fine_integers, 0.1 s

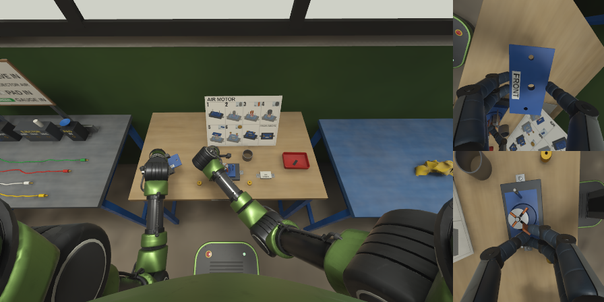R 518 39 107, 3 -20 -98, -100 0 -3, 0, tips 0 -6 145, 12 7 146, -12 4 145. L 499 282 172, 32 5 -95, 85 42 31, 53, tips 0 35 145, 12 -35 146, -12 -35 146. Base. Head 0 58. Camera 102 1 927, 53 0 -85, 0 -100 0
51803,3915,10728,21202,-21335,2523,0,0,-634,14485,1151,722,14649,-1151,404,14535,49856,28214,17177,15343,24320,3100,5309,0,3478,14509,1151,-3537,14631,-1151,-3545,14637,0,0,0,-6,10135

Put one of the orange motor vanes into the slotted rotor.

51707,3897,10457,21200,-21338,2520,0,0,-273,14330,1151,122,14449,-1151,275,14489,49852,28214,17227,15343,24318,3102,3859,0,1474,14012,1152,-1660,14242,-1152,-1731,14302,12,9,2,-16,10135
